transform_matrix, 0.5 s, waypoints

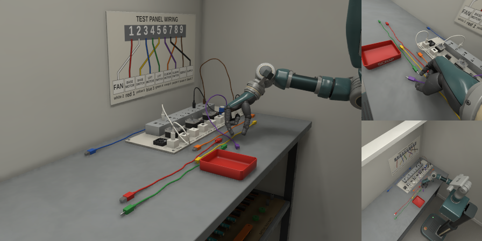R 431 -169 48, -24 35 -91, 83 56 0, 12, tips 15 27 124, 15 66 125, 7 43 74, -10 40 66, -21 39 60. Base. Camera 13 854 399, 51 -81 -28, -85 -53 1
matrix: -0.504 0.831 -0.237 0.431 0.754 0.557 0.348 -0.169 0.422 -0.004 -0.907 0.048; gripper: 0.012; thumb: 0.015 0.027 0.124; index: 0.015 0.066 0.125; middle: 0.007 0.043 0.074; ring: -0.010 0.040 0.066; little: -0.021 0.039 0.060
base: 0.000 0.000 0.000

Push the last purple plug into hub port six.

matrix: -0.424 0.835 -0.351 0.423 0.643 0.551 0.532 -0.147 0.638 0.000 -0.770 0.017; thumb: 0.015 0.028 0.124; middle: 0.007 0.043 0.075; ring: -0.010 0.041 0.065; little: -0.022 0.040 0.059
